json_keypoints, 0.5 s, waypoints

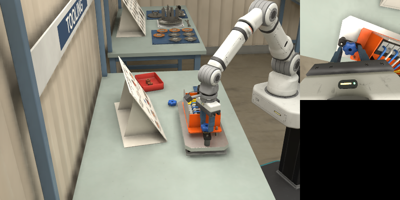R 624 206 124, 0 0 -100, 3 -100 0, 50. Camera 1286 1265 905, -32 -82 -47, -92 38 -3
{"arm": {"points": [623.8, 205.8, 244.5, 622.6, 240.6, 124.5, 624.5, 171.0, 124.5]}}

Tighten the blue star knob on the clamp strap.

{"arm": {"points": [623.8, 206.0, 243.8, 622.2, 220.6, 123.8, 624.9, 191.1, 123.9]}}
